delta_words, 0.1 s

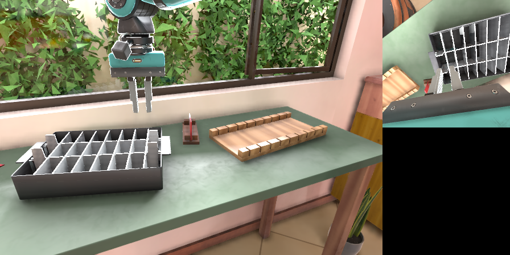R -113 175 507, 0 100 0, -99 0 -12, 18. Camera 1103, 0 41 91, 100 0 0

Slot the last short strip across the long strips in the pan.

done
